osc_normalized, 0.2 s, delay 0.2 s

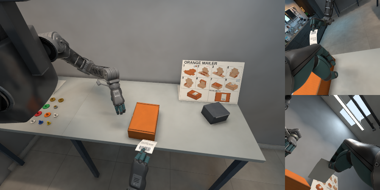R 496 -197 1022, 34 91 -25, 9 23 97, 0, tips 15 41 124, 17 51 126, 6 45 63, -10 43 55. L 353 91 976, 0 -1 -100, -35 94 -1, 21, tips 15 -29 124, 21 -64 125, 4 -65 125, -12 -65 122. Base. Camera 495 -497 1607, 1 75 -66, 100 -3 -2

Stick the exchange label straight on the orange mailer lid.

[0.000, 0.000, 0.000, 0.000, 0.000, 0.000, 1.00, 0.000, 0.000, 0.000, 0.000, 0.000, 0.000, 0.000, 0.000, 0.000, 0.000, 0.000, 0.000, 0.000, 0.000, 0.000, 0.000, 0.000, 0.000, 0.57, 0.000, 0.000, 0.000, 0.000, 0.000, 0.000, 0.000, 0.000, 0.000, 0.000, 0.000, 0.000, 0.003, -0.001, 0.000]
